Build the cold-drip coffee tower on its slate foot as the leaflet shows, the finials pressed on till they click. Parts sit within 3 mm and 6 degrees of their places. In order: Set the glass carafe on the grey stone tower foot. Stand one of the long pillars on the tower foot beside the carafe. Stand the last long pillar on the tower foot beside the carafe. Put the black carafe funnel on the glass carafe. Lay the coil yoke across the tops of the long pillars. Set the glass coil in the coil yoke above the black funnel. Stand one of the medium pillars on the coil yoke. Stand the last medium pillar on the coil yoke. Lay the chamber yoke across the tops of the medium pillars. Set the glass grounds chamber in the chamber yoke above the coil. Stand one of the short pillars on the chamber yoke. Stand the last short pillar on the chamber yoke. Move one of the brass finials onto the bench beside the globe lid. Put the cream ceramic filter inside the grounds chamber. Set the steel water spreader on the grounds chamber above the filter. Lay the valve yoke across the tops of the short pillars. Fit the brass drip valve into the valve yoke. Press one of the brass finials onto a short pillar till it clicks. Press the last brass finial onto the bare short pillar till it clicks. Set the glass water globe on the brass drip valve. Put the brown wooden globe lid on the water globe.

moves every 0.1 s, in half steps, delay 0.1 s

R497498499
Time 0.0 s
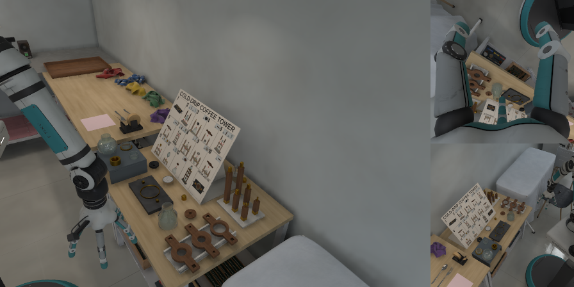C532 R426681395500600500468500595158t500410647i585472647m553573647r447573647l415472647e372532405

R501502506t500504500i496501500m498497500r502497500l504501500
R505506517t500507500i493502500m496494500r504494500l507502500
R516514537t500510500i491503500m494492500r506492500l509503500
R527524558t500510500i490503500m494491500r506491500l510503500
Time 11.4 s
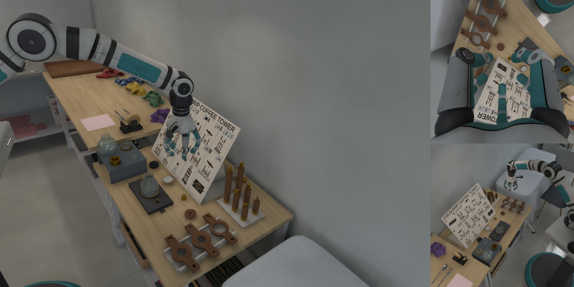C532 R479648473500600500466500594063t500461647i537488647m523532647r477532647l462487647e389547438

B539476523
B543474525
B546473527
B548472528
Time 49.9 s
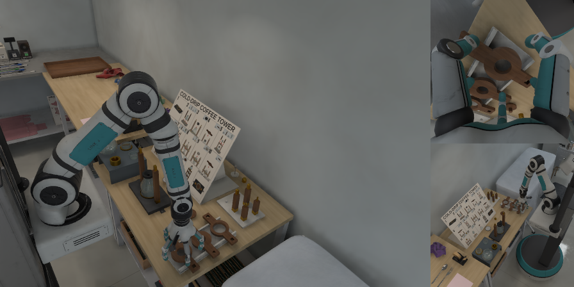C532 R481736433500600500462500592126t500429647i568478647m541557647r458557647l433478647e454576426

R498500501
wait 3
Rt500498501i492502501m502503500r505493501l508503501
Rt500497501m504505500
Rt500497500i492502500m504505499
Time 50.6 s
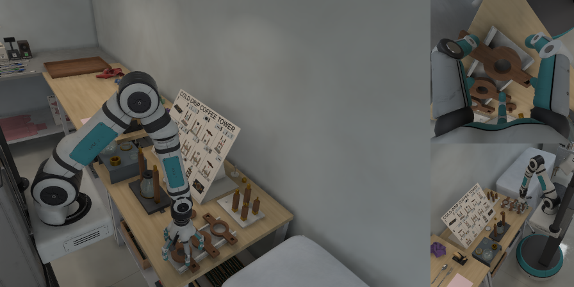C532 R481737433500600500462500592126t500428647i567479647m542558647r459557647l433478647e454576426

Rt500495499i492502500m504504499r505493500l508503500
Rt500495499i492502500m503504499r505493500l507502500
Ri493502500l506502500
Rt500498500i495502499r503495499l505501499
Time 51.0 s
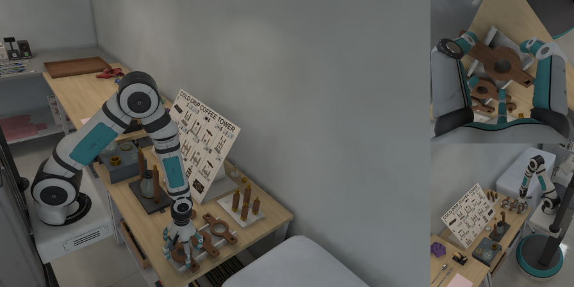C532 R481737433500600500462500592127t500423647i557481648m546563646r465548647l443482648e454576426

Rt500498500i496501499m501502500r502497499l504501499
Rt500498500i497501499m501502500l503501499
Rt500498500m501502500
Rt500498500m501502500
Rt500498500m501502500
Rt500497500m502502500
Rt500497500m502502500
R500500500t500496500m502502500
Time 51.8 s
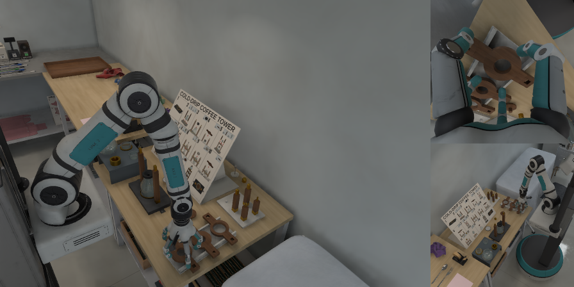C532 R481737433500600500462500592132t500416647i550483646m550569646r469543647l449483647e454576426

R500508500t500496499m502502499
R497516499t500495499m502503499
R497522499t500495499
R497522499t500496499
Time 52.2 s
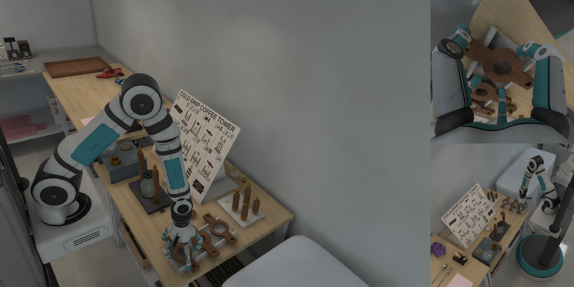C532 R481739433500600500462500592138t500411646i550483646m552572645r469543647l449483647e455577426

R499520498t500496499m501502500
R499516498t500495498m501502500
R500510500m501502500
Rt500496498m502502499
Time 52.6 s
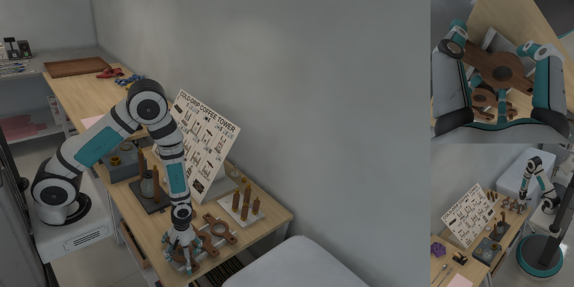C532 R481743433500600500462500592144t500405644i550483646m554574645r469543647l449483647e459581427

Rt500497499m502503499
Rm502503499
Rt500498499i494502500m502502499r504495500l507502500
Rt500497499
Ri494502500r504495500
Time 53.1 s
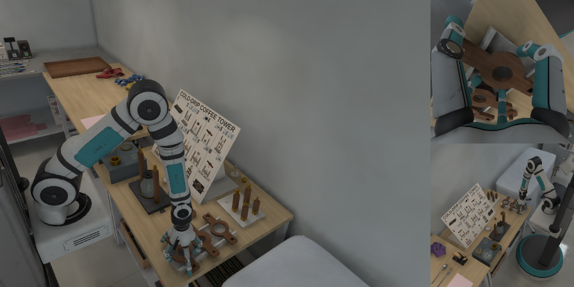C532 R481744433500600500462500592148t500401643i548484646m556578644r470541647l452484647e459582427

Ri494502500r504495500l506502500
Ri494502500r503495500l506502500
Ri494503500r503495500l507503500
Rr503494500l507503499
Ri492504499r504493499l508504498
Rr504492498l508504498
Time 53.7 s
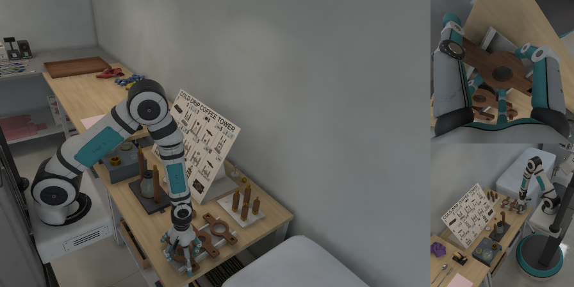C532 R481743433500600500462500592147t500399642i547485647m557578644r473538647l456485647e459582427

Ri491503498r504492498
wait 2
R499486498
R499468498
R499442498
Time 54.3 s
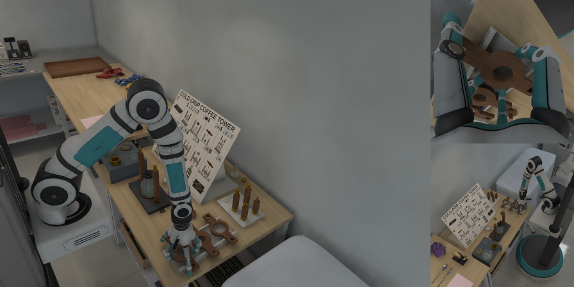C532 R481742433500600500462500592147t500399642i547485647m557578644r473538647l456486647e458581427

R499418498
R497398499
R496390502
R495390509
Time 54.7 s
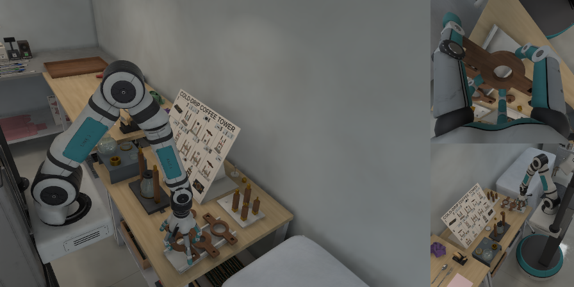C532 R481723433500600500462500592147t500399642i547485647m557578644r473538647l456486647e445569424

R490392517
R482398534
R473406548500502500500
R465422565
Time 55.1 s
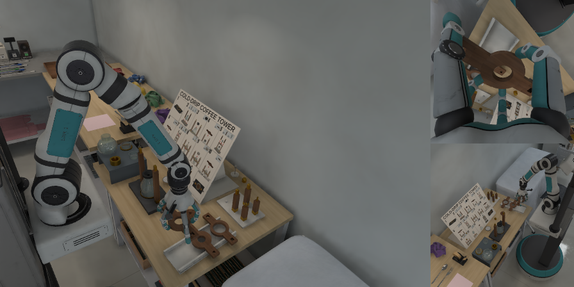C532 R478701439501600500462500592147t500399642i547485647m557578644r473538647l456486647e423557420

R459438578501502502500
R455458589501502502500
R453470594501504502500
R450480597
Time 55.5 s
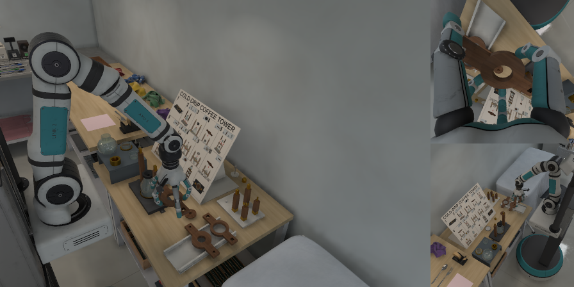C532 R468689456501600499464501593147t500399642i547485647m557578644r473538647l456486647e409553419

R450484597503502501500
R448488598503502501500
R448486598503504501500
R448488598
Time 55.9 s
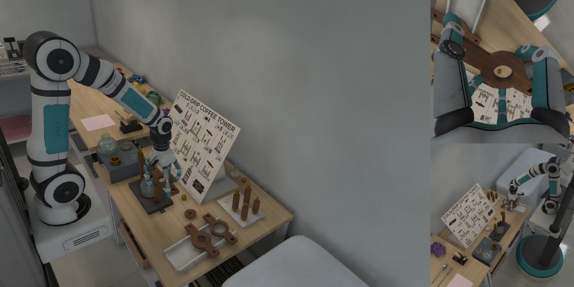C532 R457686477501600500466501594147t500399642i547485647m557578644r473538647l456486647e406553422

R450488597501502502500
R451486599501502502500
R450486597503502501500
R450486597503502501500
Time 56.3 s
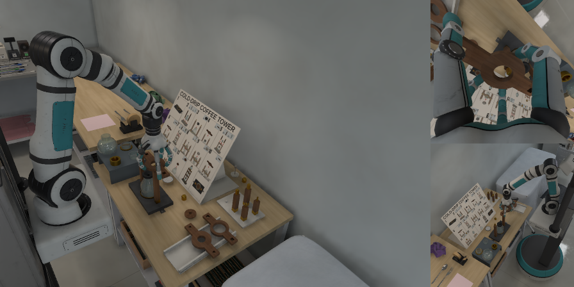C532 R446683498501600499468501595147t500399642i547485647m557578644r473538647l456486647e406554430

R451490595503502501500
R455504584
R462520568
R478528540
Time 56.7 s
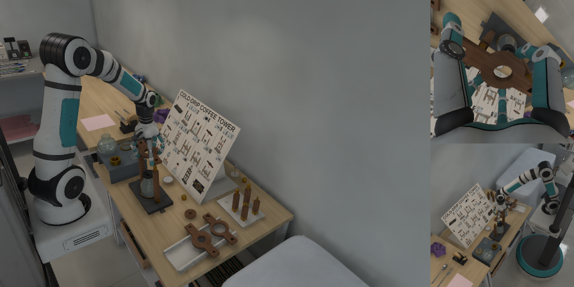C532 R436682517501600500469501595147t500399642i547485647m557578644r473538647l457486647e406557440

R493528514
R500516500
hold
hold
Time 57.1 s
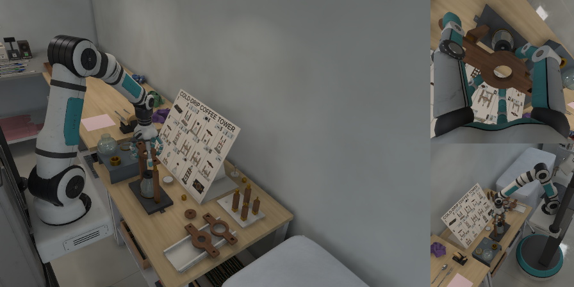C532 R434687521500600500469500595147t500399642i547485647m557578644r473538647l457486647e407560446

R498498496500502500500
hold
R500502496
R499508492
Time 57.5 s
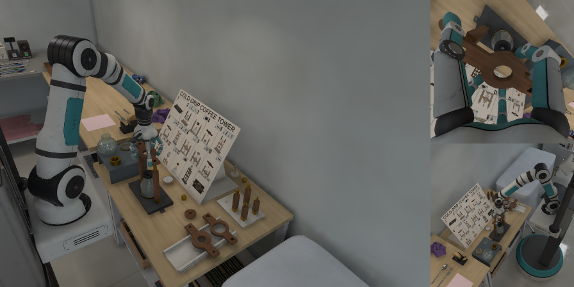C532 R434687521500600500470500595147t500399642i547485647m557578644r473538647l457486647e407560446

R498514490501500502500
R499516494
R501520497
R499526498
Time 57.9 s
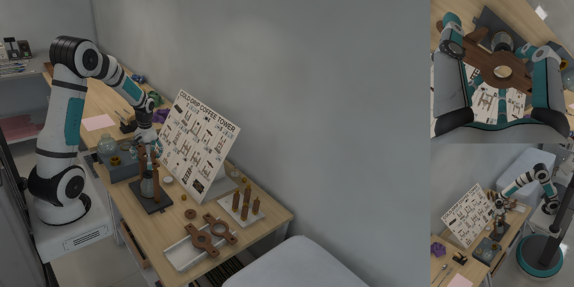C532 R434691520499600500470500595147t500399642i547485647m557578644r473538647l457486647e408561447

R498526496
R498522496
R500512496
R501504497
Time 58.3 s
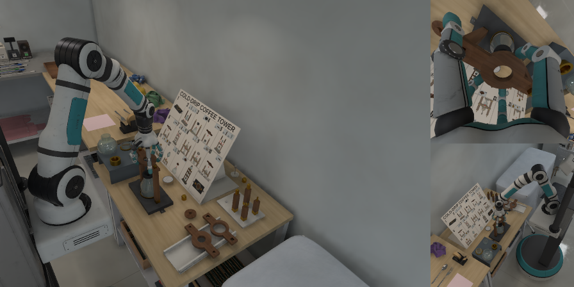C532 R434696520499600500470500595147t500399642i547485647m557578644r473538647l457486647e409562451

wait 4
R498500496
hold
hold
hold
Ri509497501r495507501l491497501
hold
Rr495507501
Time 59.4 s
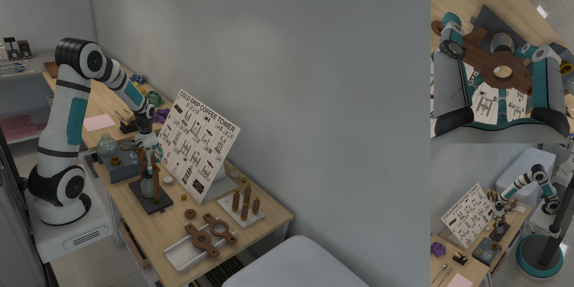C532 R434697520499600500470500595147t500399642i548485647m557578644r473538647l456485647e409563451

Ri507498500r495506500l492498500
Ri505498499r496505499l494498499
Ri503499499r497504499l495498499
Ri501499499r497503499l496499499
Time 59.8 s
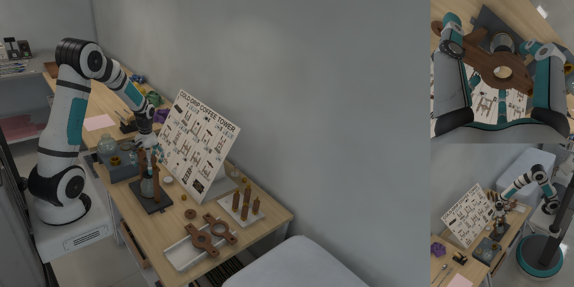C532 R434697520499600500470500595154t500399642i557482648m557578644r466546648l446482648e409563451

Rt500501500
hold
hold
R500488496t500501501
R500476496
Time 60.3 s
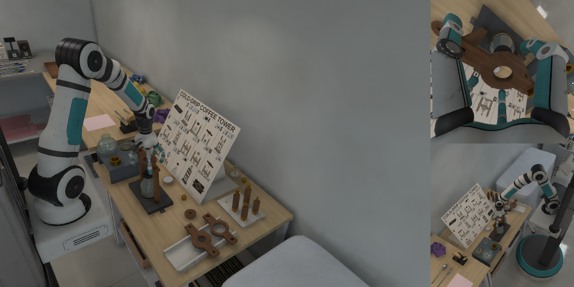C532 R434697520499600500470500595156t500400642i558481647m557578644r464549647l442481647e409563451

R499458498t500501500
R499448498
R499454498
R501468497
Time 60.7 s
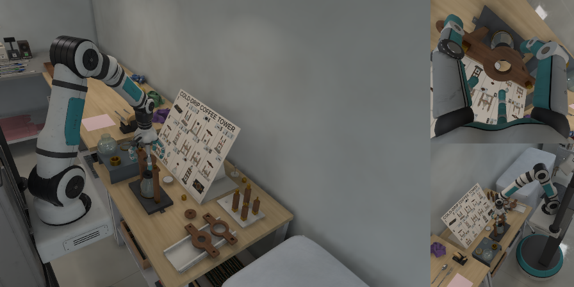C532 R434689520500600500470499595155t500401643i558481647m557578644r464549647l442481647e408560447

R499484498
hold
hold
hold
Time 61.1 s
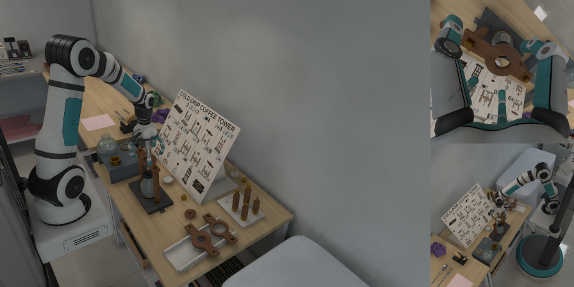C532 R434685520499600500470500595155t500401642i558481647m557578644r464549647l442481647e407559444

R491498504t500513504i499500500m495493503r501499500l501500500
R478498514t500517504i496501500m493491503r503496500l505501500
R457498531t500518504i492502500m492489503r505494500l508502500
R437498546t500514501i490503500m492490501r507492500l510503500
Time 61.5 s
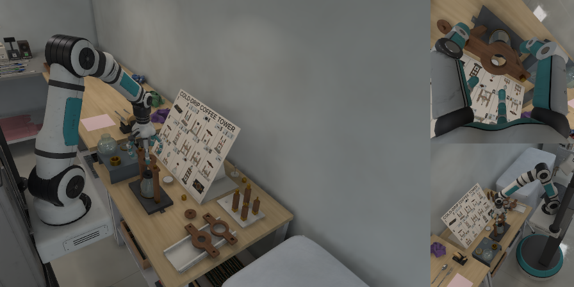C532 R430685522500600500470500595139t500414646i556482647m552571646r465547647l444482647e406559445

R425498560t500512500i489504500m493490500r507491500l511504500
R423498570t500511500i490503500m493491500r506492500l509503500
R430498580t500511500i495502500m494491500r503496500l505502500
R439498587t500511500i496501500m493491500r502497500l504501500
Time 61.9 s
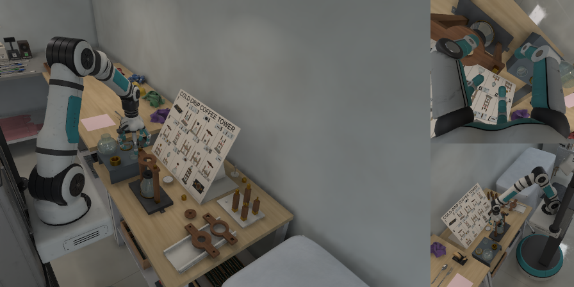C532 R415685536500600500470500595111t500430647i545485647m543559647r472538647l455485647e402562453

R453500594t500511500m493491500l502501500
R467508597t500511500m493491500
R480532591500500500500t500511500m493490500
R489560576t500512500m493490500
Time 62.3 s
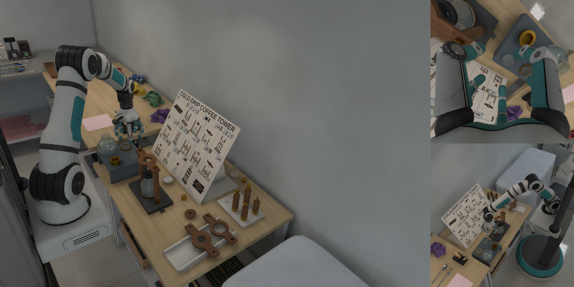C532 R405687557500600500470500595092t500443647i542486647m535549647r474536647l457486647e399571467

R494584553t500511500m493490500
R496596532t500505500m494492500
R497596514t500503500m497496500
R500586504m498497500
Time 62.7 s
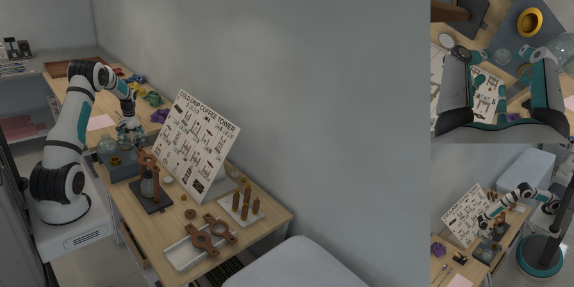C532 R404706568500600499470501595076t500454647i542486647m528538647r474536647l458486647e399586481

R500562500
R501536497
R500514496
hold
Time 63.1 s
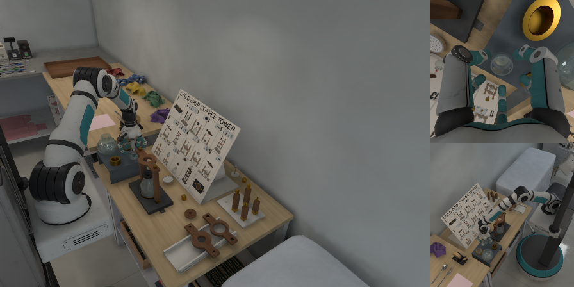C532 R404718568500600499470501595074t500455647i542486647m526537647r474536647l458486647e399594486

R498498496
hold
R499498498t500503500i497501500m499498500r502498500l502501500
R499504498t500506500i494502500m497496500r503495500l505502500
R501512497m497496500r503495500l505502500
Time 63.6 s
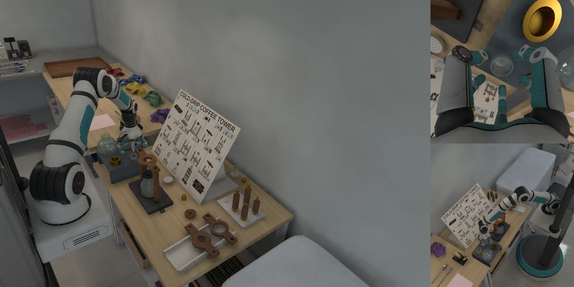C532 R404718568500600500470500595072t500456647i541486647m526536647r474536647l458487647e399594486

R501522497502498499500t500506500i494502500m497496500r503495500l505502500
R501530497t500506500i494502500m497496500r504495500l506501500
R498528496t500506500i494502500m497496500r504495500l506501500
R499516498t500506500i494502500m497496500r504495500l506501500
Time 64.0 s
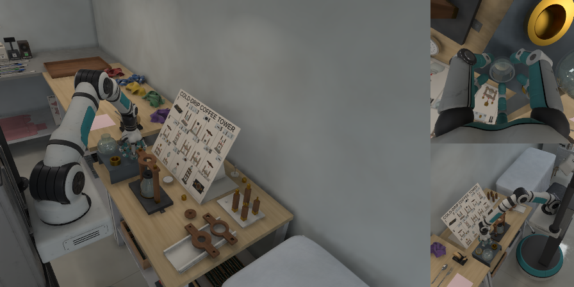C532 R404724568500600500469500595058t500464647i534489647m522531647r478530647l465489647e399597488

R499506498t500506500i494502500m497496500r504495500l505502500
Rt500506500i494502500m497496500r504495500l505502500
Rt500503500i497501500m497496500r504495500l505502500
Rt500500499i499500499m497496500r501499499l501500499
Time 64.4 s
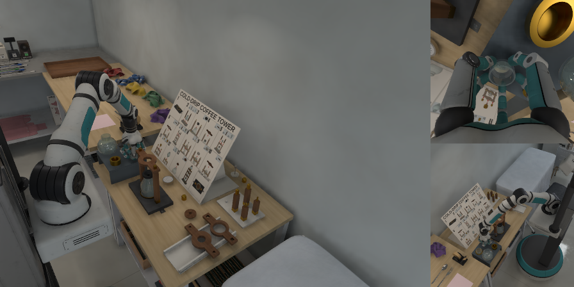C532 R404725568500600500469500595047t500470647i529490648m519526647r482526648l470490647e399598489

Rm497496500
Rt500506498i491503497m497496498r505492497l507502497
Rt500513496i483506493m492490494r510485493l516506494
Rt500519492i476508488m488483489r515479488l524508489
Rt500519492i475508487m487482489r516478487l525509488
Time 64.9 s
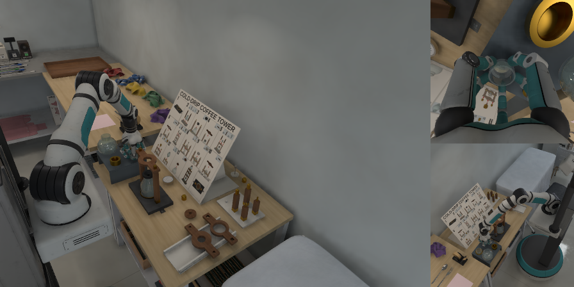C532 R404725568500600500469500595044t500470647i528491647m518524647r482525647l471490647e399598489

Rl524508488
R498484496
R499470498t500517492m487481489r515478487
R499456498
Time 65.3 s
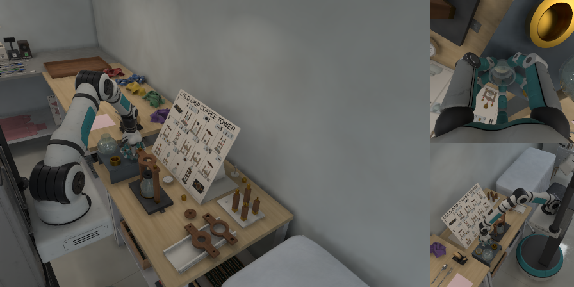C532 R404725568500600500469500595043t500472647i528491647m517524646r483525647l472491646e399597488

R501448497
R501444497
R499442498
R498442496
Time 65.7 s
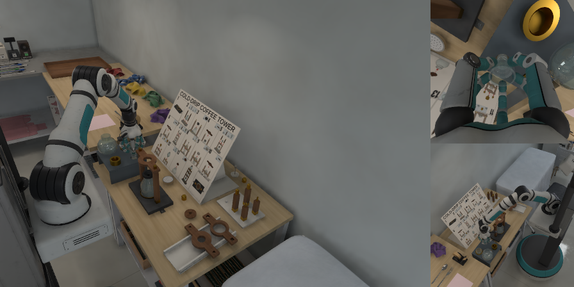C532 R404715568500600500469500595043t500472647i528491647m517524646r483525647l472491646e399592485

R500440496
R504428494
R511416491
R526406480r514477488
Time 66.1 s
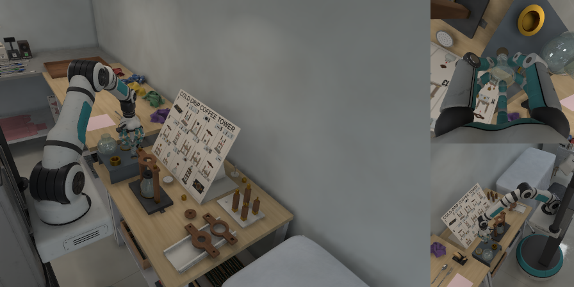C532 R404702568500600500469500595043t500472647i528491647m517524646r483525647l472491646e399585480

R541408468
R558422453
R570438444498498501500
R574450434498496501500
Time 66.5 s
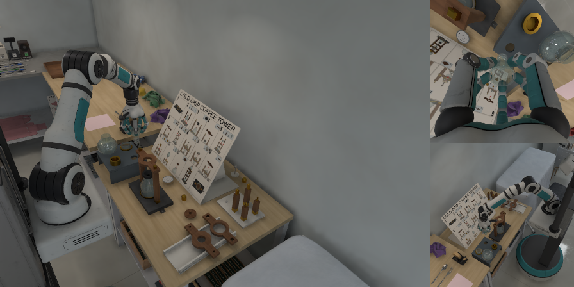C532 R413683562500600501469499595043t500472647i528491647m517524646r483525647l472490646e402575471

R568456425
R555458414499498498500m488481489r514477487l523509489
R543458406499496498500
R529458401
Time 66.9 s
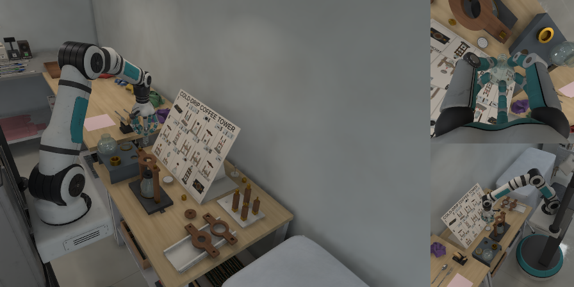C532 R427674547500600500467500594043t500472647i528491647m517524646r483525647l472491647e406566457

R518462399500498500500
R509480405500498500500
R509500418
R506516452
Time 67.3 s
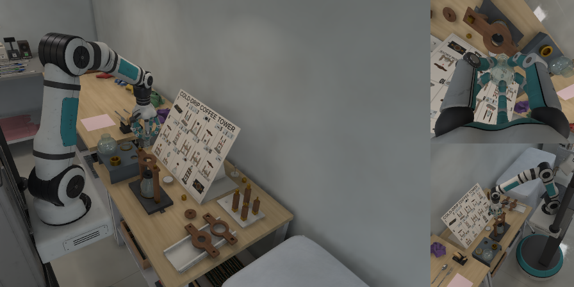C532 R432667526500600501465499594043t500472647i528491647m517524646r483525647l472491647e404557440

R502522480
R500516496
hold
hold
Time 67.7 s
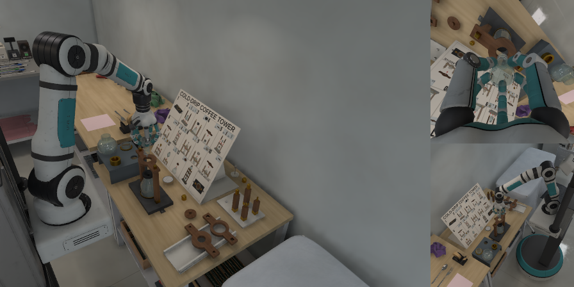C532 R433671520500600500465500594043t500472647i528491647m517524646r483525647l472491647e404556437

hold
hold
R500506496499500498500
R499514494
R498518494
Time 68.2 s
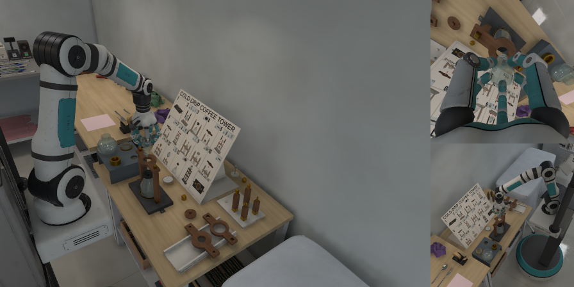C532 R433672520500600500465500594043t500472647i528491647m517524646r483525647l472491647e404556437

R499518498
R499526498
R501536497
R500546496
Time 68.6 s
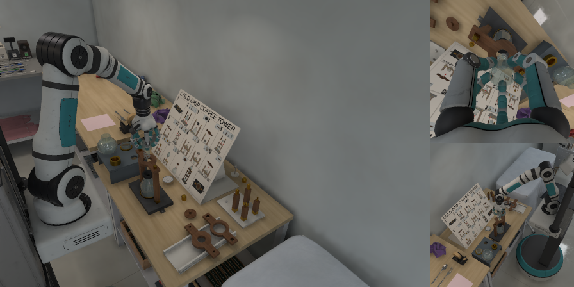C532 R433677520501600500465500594043t500472647i528491647m517524646r483525647l472491647e405557440

R498550496
R498548496
R499540498
R501530497
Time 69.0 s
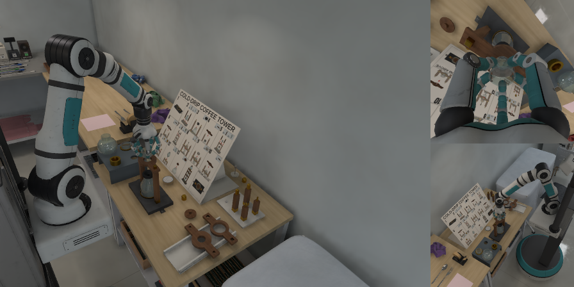C532 R433687520501600500465500594043t500472647i528491647m517524646r483525647l472491647e407559445

R500520496
R498508496
hold
hold
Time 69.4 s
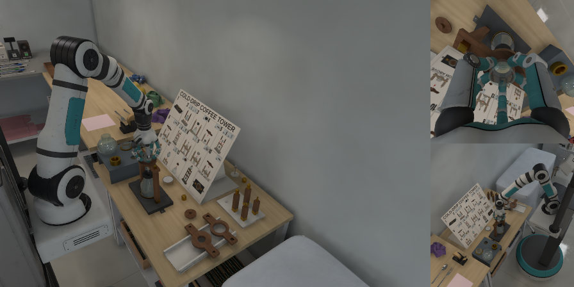C532 R433692520501600500465500594043t500472647i528491647m517524646r483525647l472491647e408561448

hold
R501500497t500509496i488504495m494490495r507487494l512505495
R501502497t500499500i499500500m500499500r500499500l501500500
Ri501500500m500501500r500501500l499500500
R498500496m500501500r500501500
Rt500500499m500501500r500501500
Rt500499500i501500500m501501500r499500500l499500500
Rt500495500i505498500m503503500r497503500l496499500
R501496497t500491500i509497499m506507500r494506499l492497499
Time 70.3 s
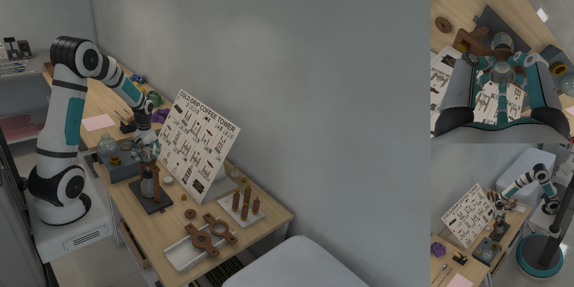C532 R433692520501600500465500594048t500469647i530490647m518526647r482527648l470490647e408561448

R501484497i507497499m505506500
R501468497t500496500i504499500m503503500r497503499l496499500
R511446495m500501500
R528434490
